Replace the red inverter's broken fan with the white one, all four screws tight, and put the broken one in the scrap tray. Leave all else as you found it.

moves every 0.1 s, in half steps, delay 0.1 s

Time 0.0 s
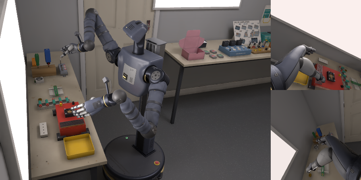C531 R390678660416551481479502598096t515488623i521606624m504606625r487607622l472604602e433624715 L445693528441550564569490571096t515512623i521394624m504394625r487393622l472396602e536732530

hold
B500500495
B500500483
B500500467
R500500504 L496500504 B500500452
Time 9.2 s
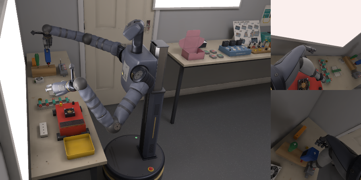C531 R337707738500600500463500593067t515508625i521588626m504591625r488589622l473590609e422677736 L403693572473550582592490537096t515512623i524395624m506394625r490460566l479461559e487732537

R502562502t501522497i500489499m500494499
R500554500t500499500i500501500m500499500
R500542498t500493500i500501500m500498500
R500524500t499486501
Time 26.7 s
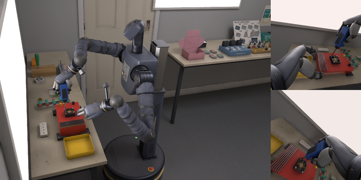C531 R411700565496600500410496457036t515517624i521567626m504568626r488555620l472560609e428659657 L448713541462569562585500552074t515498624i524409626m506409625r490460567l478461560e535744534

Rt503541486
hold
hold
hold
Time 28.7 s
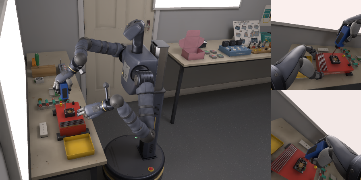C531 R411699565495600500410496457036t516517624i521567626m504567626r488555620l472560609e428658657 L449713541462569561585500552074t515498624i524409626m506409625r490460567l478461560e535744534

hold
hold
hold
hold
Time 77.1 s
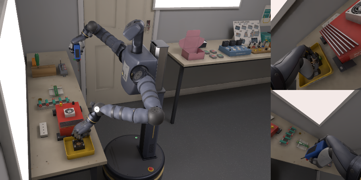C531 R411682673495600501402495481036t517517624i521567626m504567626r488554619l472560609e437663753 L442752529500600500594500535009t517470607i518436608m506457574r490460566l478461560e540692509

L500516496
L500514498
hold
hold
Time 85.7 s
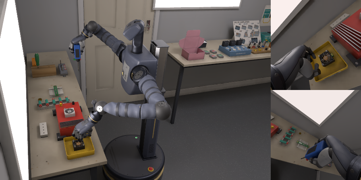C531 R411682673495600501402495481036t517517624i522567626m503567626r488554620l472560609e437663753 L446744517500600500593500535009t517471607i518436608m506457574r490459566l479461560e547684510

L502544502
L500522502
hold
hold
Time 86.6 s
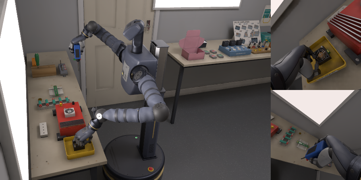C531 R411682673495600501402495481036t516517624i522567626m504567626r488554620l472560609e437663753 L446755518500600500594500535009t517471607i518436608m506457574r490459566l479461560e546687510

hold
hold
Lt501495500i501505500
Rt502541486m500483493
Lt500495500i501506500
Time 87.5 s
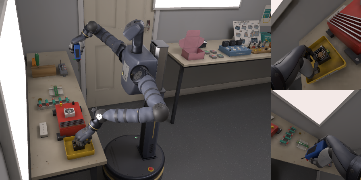C531 R411682673495600501402495481036t516517624i522567626m505567626r488554620l472560609e437663753 L446755518500600500594500535000t517465607i519444609m506457574r490459566l479461560e546687510

Rt503541486 Lt501500498i501502498m500500499r500500499l500500499
Lt500499498m500500497r500500497l500500498
Lt500497498i500504498l500500497
Li500503499m500500497r500500497
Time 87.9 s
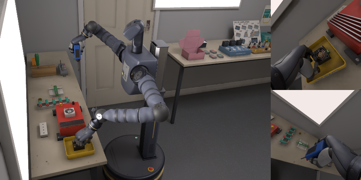C531 R411682673495600501402495481036t516517624i522567626m505567626r488554620l472560609e437663753 L446755518500600500594500535000t518466606i519446608m506457573r490459565l479461559e546687510

Lm500500497r500500497l500500498
L502490500l500499498
L500472498m500500498r500499498
L500454498
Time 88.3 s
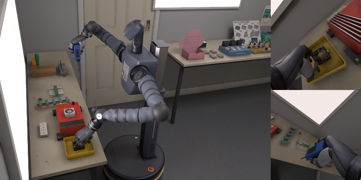C531 R411682673495600501402495481036t516517624i522567626m505567626r488554620l472560609e437663753 L446754518500600500594500535000t518466606i519446608m507457569r490459561l479461556e546687510

L502446502
L500434502
L498416502
L488412516
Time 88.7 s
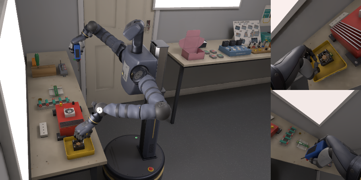C531 R411682673495600501402495481036t516517624i522567626m505567626r488554620l472560609e437663753 L446742518500600500594500535000t518465606i519446608m507457568r490459560l478460555e548684510

L471426543
Rt504541486i498474490r500498499 L452452565
L440480578e406548489
L436496584e394548497
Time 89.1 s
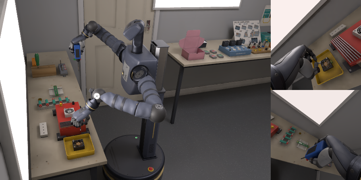C531 R412682673495600501402495481036t516517624i522567626m505567626r488554620l472560609e437663753 L440726526500600500594500535000t518465606i519446608m507457568r490459560l478460555e539690509

L438498586e392546505
L440500586500500502500
L440500584
L444504578
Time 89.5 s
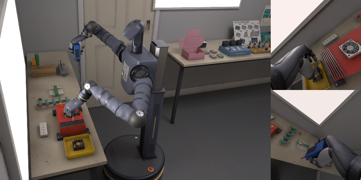C531 R411682673495600501402495481036t517517624i521567626m504567626r488554620l472560609e437663753 L426726545500600500594500535000t518465606i519446608m507457568r490459560l478460555e515699510

L450508567500498500500
L460508555
L469508543
L481506529
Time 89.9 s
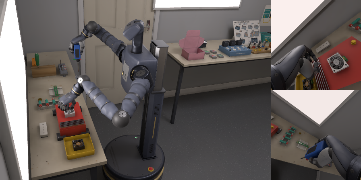C531 R411682673495600501402495481036t517517624i521567626m504567626r488554620l472560609e437663753 L415727560500600500593500536000t518465606i519446608m507457568r490459560l478460555e495705517

L492502512
hold
hold
Rt501541486m500484493 L498504508506500498500
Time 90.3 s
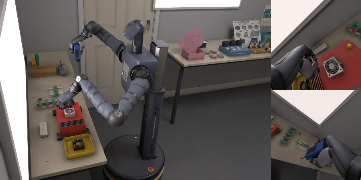C531 R411682673495600501402495481036t517517624i521567626m504567626r488554620l472560609e437663753 L412728564500600500593500536000t518465606i519446608m507457568r490459560l478460555e491706520

L494510516510500494500
L494516512508502496500
L498518502
L502516498
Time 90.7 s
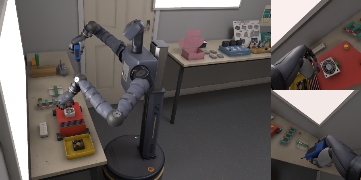C531 R411682673495600501402495481036t517517624i521567626m504567625r488554620l472560609e437663753 L412730567503600505594496535000t518465606i519446608m507457568r490459560l478460555e490707521

L502510500
L500504500
L500502500
hold
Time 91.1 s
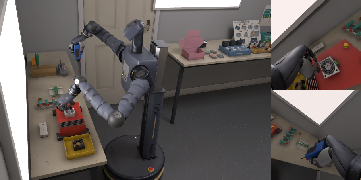C531 R411682673495600501402495481036t517517624i521567626m504567625r488554620l472560609e437663753 L412732567502600505594496535000t518465606i519446608m507457568r490459560l478460555e491708521

hold
L502512500500498498500
L500526500
L500526502
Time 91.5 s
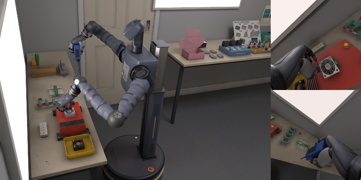C531 R411682673495600501402495481036t517517624i521567626m504567625r488554620l472560609e437663753 L412734566503600505593495535000t518465606i519446608m507457568r490459560l478460555e491709521

L502520500e506502498
L502512500
hold
hold
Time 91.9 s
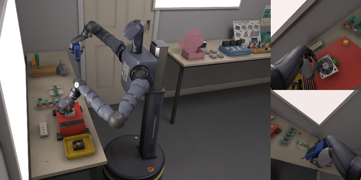C531 R411682673495600501402495481036t517517624i521567626m504567625r488554620l472560609e437663753 L412738567503600505593495536000t518466606i519447608m507457568r490459560l478460555e492710520

hold
Lt500499499i500501499
Lt500499500i500501500
Lt500502500i500498500
Lt500503500i500497500
Lt500505500i499495500
Lt500505500i499491500m500500502r500500502l500500502
Lt500502500m500501503r500502503l500501503
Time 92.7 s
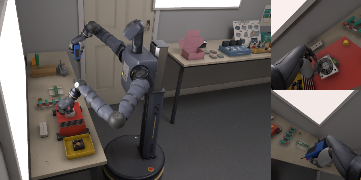C531 R411682673495600501402495481036t517517624i521567626m504567625r488554620l472560609e437663753 L412738567503600505593495536003t518468606i519444608m507457568r490459560l478460555e492710521

Lm500501503r500502503
Lm500500504r500501503l501501503
Ll500500502
L500486500
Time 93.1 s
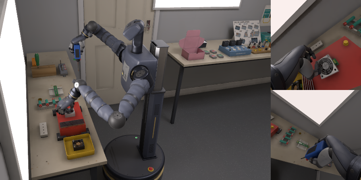C531 R411682673495600501402495481036t517517624i521567626m504567625r488554620l472560609e437663753 L412738567503600505593495536008t518470606i518436608m507458572r491460564l478461558e492710521

L500462500r500500501l500500501
L509454482
Rt500541486 L523466451498500500500
L534482427498500502500
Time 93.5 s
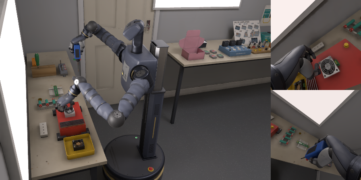C531 R411682673495600501402495481036t517517624i521567626m504567625r488554620l472560609e437663753 L412732565503600505593495536009t518470606i518436608m507457574r491460565l479461560e492707520

L540494417498500502500
L542500413498502502500
L542502413496502502500
L542502413
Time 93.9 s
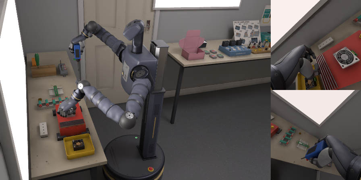C531 R411682673495600501402495481036t516517624i521567626m504567626r488554620l472560609e437663753 L420730547502600503594497535009t518470606i518436608m507457574r491460566l479461560e508703513

L540504413498500502500
L536522425498500502500
L526552443498500500500
L515574466498500500500
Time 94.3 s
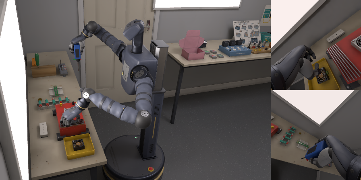C531 R411682673495600501402495481036t516517624i521567626m504567626r488554620l472560609e437663753 L428732529500600501594499535009t518470606i518436608m507457574r491460566l479461560e526698509

L506580488e516504502
L502570498e504508502
L500552500e500512502
L502532502e500510502
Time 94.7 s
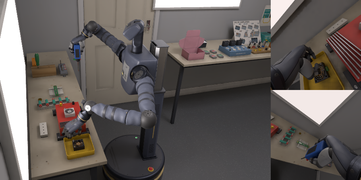C531 R411682673495600501402495481036t516517624i521567626m504567626r488554620l472560609e437663753 L430748524500600500594500535009t518470606i518436608m507457574r491460566l479461560e531698509

L502512500
L500502500
hold
hold
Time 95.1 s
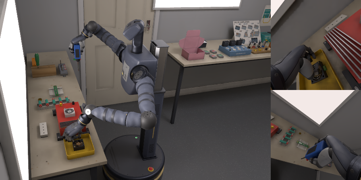C531 R411682673495600501402495481036t516517624i521567626m504567626r488554620l472560609e437663753 L430753524500600500594500535009t518470606i518436608m507457574r491460566l479461560e531700509

L500506500500498500500
L500514500
L500510500498498500500
hold
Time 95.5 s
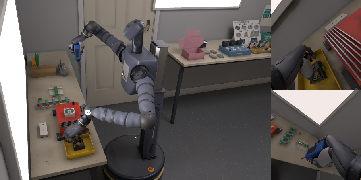C531 R411682673495600501402495481036t516517624i521567626m504567626r488554620l472560609e437663753 L430755524500600500593500536009t518470606i518436608m507457574r491460566l479461560e531700510

L502500502
hold
Rt502541486 Lt500496500i500505500
Lt500495500
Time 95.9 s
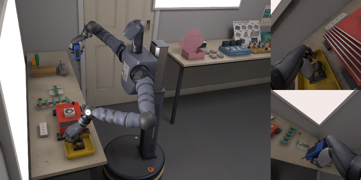C531 R411682673495600501402495481036t516517624i521567626m504567626r488554620l472560609e437663753 L430755524500600500593500536009t518470606i518436608m507457574r491460566l479461560e530701510

Li501505500
Lt500497500i501506500
Li501505500
Lt500498500i500505500
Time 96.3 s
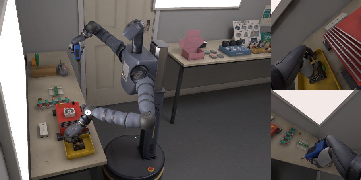C531 R411682673495600501402495481036t516517624i521567626m504567626r488554620l472560609e437663753 L430755524500600500593500536000t518465607i519443608m507457574r491460566l479461560e530701510

Lt500498500i500505499
Lt500501499i500501499
Lt501499498i501503497m500500498r500499499l500500498
Lm500500497r500500497l501500497
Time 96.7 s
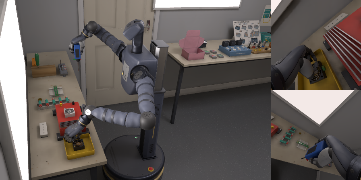C531 R411682673495600501402495481036t516517624i521567626m504567626r488554620l472560609e437663753 L430755524500600500593500536000t517465606i519446608m507457574r491460566l479461560e530701510

Lt500497499i500503499m500500497
Lm500500497r500500497l501500497
L500496500t499498499m500500497
L500482500l500499498
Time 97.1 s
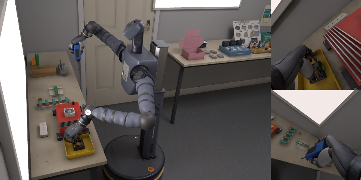C531 R411682673495600501402495481036t516517624i521567626m504567626r488554620l472560609e437663753 L430755524500600500593500536000t518465606i519446608m507457570r491460562l479461556e531701510

L500464500m500499499r499499499
L500452500
L500442500
L500426500
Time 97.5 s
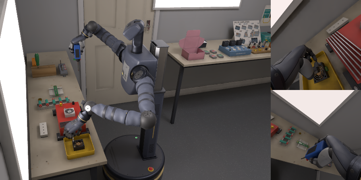C531 R411682673495600501402495481036t516517624i521567626m504567626r488554620l472560609e437663753 L430746524500600500593500536000t517465606i519446608m507456568r490459561l479460555e530699509

L500412508
L495416534
L490434562502500500500e456500499
L486464584
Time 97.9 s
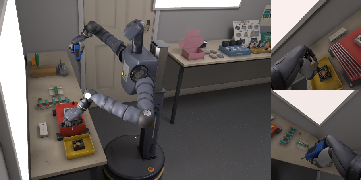C531 R411682673495600501402495481036t516517624i521567626m504567626r488554620l472560609e437663753 L429729529500600500593500536000t517465606i519446608m507456568r490459561l479460555e527697509

L485488598
L483500603
L485502598
L486504588
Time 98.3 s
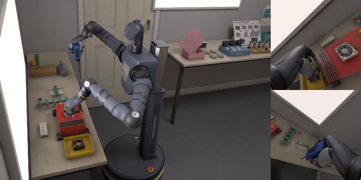C531 R411682673495600501402495481036t516517624i521567626m504567626r488554620l472560609e437663753 L426726551500600500593500536000t517465606i519446608m507456568r490459561l479460555e512701511

L488506576
L492508560
L493508544
L497506524
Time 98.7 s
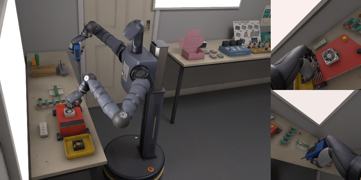C531 R411682673495600501402495481036t516517624i521567626m504567626r488554620l472560609e437663753 L424727567500600500593500536000t517465606i519446608m507456568r490459561l479460555e498705516

hold
hold
hold
L491500524502502500500e476496511
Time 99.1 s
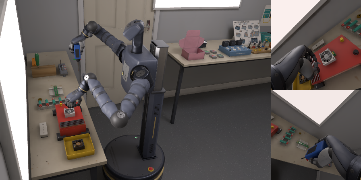C531 R411682673495600501402495481036t516517624i521567626m504567626r488554620l472560609e437663753 L424728568500600500593500536000t517465606i519446608m507456568r490459561l479460555e495706518

L479502551
L476504561500500502500
L480506557500500502500
L489512534
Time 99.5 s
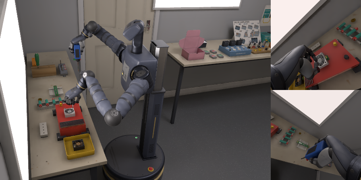C531 R411682673495600501402495481036t516517624i521567626m504567626r488554620l472560609e437663753 L420729579499600501593500536000t517465606i519446608m507456568r490459561l479460555e487707522

Rt503541486 L496520512
L500518502
L502512500
hold
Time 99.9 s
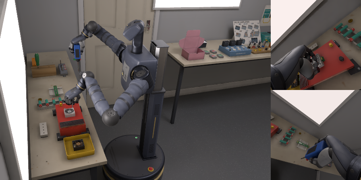C531 R411682673495600501402495481036t517517624i521567626m504567626r488554620l472560609e437663753 L418732582499600501593500536000t517465606i519446608m507456568r490459561l479460555e483710525

hold
L500500500
hold
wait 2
L502514500
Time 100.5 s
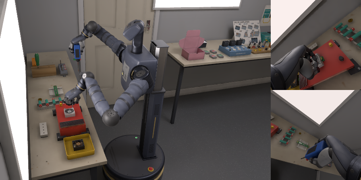C531 R411682673495600501402495481036t517517624i521567626m504567626r488554620l472560609e437663753 L418733582499600501593500536000t517465606i519446608m507456568r490459561l479460555e484710525

L502526500
L500526500
L500520500
hold
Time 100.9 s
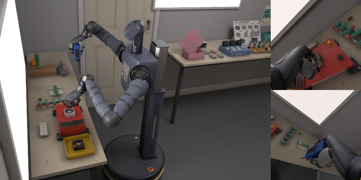C531 R411682673495600501402495481036t517517624i521567626m504567626r488554620l472560609e437663753 L419737582499600501593500536000t517465606i519446608m507456568r490459561l479460555e485712525

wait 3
Lt500499500i500501500
Lt500501500i500499500
Lt500502500i500498500
Lt500504501i499496500
Lt500507500i499490500m500500501r500500501l500500501
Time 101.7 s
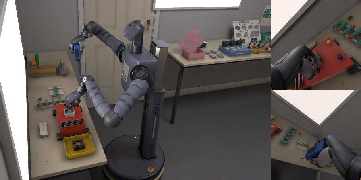C531 R411682673495600501402495481036t517517624i521567626m504567626r488554620l472560609e437663753 L419738582499600501593500536001t517467607i519445608m507456569r490459561l479460555e485713525

Lt500504500m500500502r500500502l500500502
Lt500500499l500501504
L500496500m499501504r500500502
L500476498r500500502
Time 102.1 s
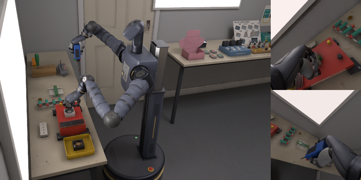C531 R411682673495600501402495481036t517517624i521567626m504567626r488554620l472560609e437663753 L419738582499600501593500536010t517471607i518436608m507456570r490459563l478461558e485713525

L502454492m500500503r500500502
L511458464r500500502
L518474431e555474460
L524490411e581476452
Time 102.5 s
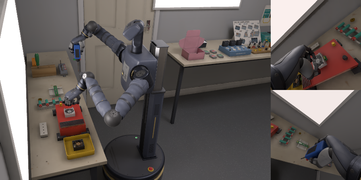C531 R411682673495600501402495481036t517517624i521567626m504567626r488554620l472560609e437663753 L420730577499600501593500536009t517470606i518436608m507456574r490459565l478461559e486709523

L523498403e589478456
L523502403e589478463
L523500403l500500501e587474472
L523500403498498498500
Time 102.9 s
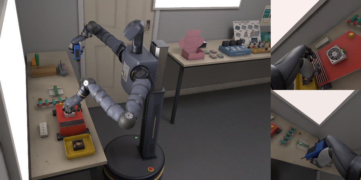C531 R411682673495600501402495481036t517517624i521567626m504567626r488554620l472560609e437663753 L425730555500600501593500536009t517470606i518436608m507456574r490459566l478461559e505704514

L525502403
L525500403l501500500
L523500405
L523502405
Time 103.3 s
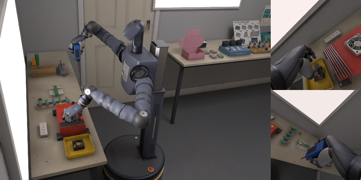C531 R411682673495600501402495481036t517517624i521567626m504567626r488554620l472560609e437663753 L430730534500600500593500536009t517470606i518436608m507456574r490459566l479461560e523698509

L523508407
L518532423
L512562446
L507578472
